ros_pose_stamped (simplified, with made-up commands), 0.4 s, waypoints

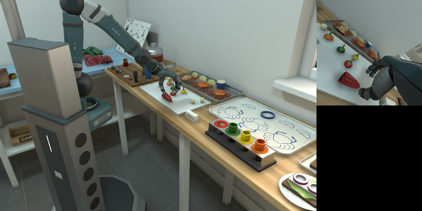R 376 -281 77, 4 -10 -99, 76 -64 10, 46, tips 15 16 124, 24 77 125, 6 77 125. Base. Camera -632 -863 605, 74 48 -46, 53 -85 -4
pose: {position: {x: 0.3756, y: -0.2814, z: 0.0768}, orientation: {x: 0.907, y: 0.418, z: 0.000, w: 0.053}}
gripper: {position: 0.0457}
thumb: {thumb_x: 0.0153, thumb_y: 0.0163, thumb_z: 0.1238}
index: {index_x: 0.0236, index_y: 0.0770, index_z: 0.1252}
middle: {middle_x: 0.0063, middle_y: 0.0770, middle_z: 0.1252}
base: {forward: 0.0000, left: 0.0000, turn_left: 0.000}

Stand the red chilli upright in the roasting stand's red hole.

pose: {position: {x: 0.3972, y: -0.2383, z: 0.0697}, orientation: {x: 0.854, y: 0.517, z: -0.049, w: 0.036}}
gripper: {position: 0.0458}
thumb: {thumb_x: 0.0154, thumb_y: 0.0153, thumb_z: 0.1238}
middle: {middle_x: 0.0063, middle_y: 0.0768, middle_z: 0.1252}
